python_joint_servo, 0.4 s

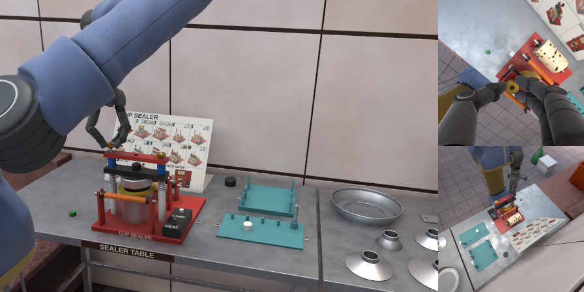R joints 131 31 -122 127 -63 23 -128, 597 -121 272, 0 0 -100, 63 -77 0, 15, tips 0 -20 176, 15 17 178, -15 18 178. Torso joints 611. Base. Camera -452 -700 659, 93 20 -32, 22 -97 4
arm.servo_j([2.294, 0.544, -2.124, 2.218, -1.097, 0.399, -2.231])
arm.gripper.move(0.015)
arm.move_thumb(0.000, -0.020, 0.176)
arm.move_index(0.015, 0.017, 0.178)
arm.move_middle(-0.015, 0.018, 0.178)
torso.move(0.611)
base.move(0.000, 0.000, 0.000)

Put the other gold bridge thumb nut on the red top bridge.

arm.servo_j([2.278, 0.541, -2.126, 2.223, -1.096, 0.372, -2.198])
arm.gripper.move(0.001)
arm.move_thumb(0.000, -0.006, 0.171)
arm.move_index(0.015, 0.008, 0.174)
arm.move_middle(-0.015, 0.006, 0.173)
